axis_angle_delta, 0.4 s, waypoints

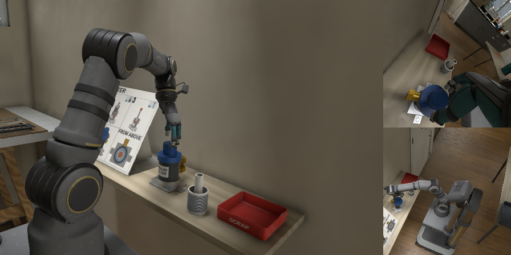R 435 128 154, 11 24 -97, -39 -88 -26, 55, tips 13 4 105, 18 71 105, 3 72 105. Base. Camera -138 -479 407, 71 65 -25, 69 -72 7

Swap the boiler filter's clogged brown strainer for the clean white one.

position: -0.1 0.0 -2.4; rotation: 0.53 0.85 -0.05 0.4; gripper: 4.2; thumb: 0.0 0.6 0.0; index: 0.0 -0.8 0.0; middle: 0.0 -0.8 0.0
base: 0.0 0.0 0.0
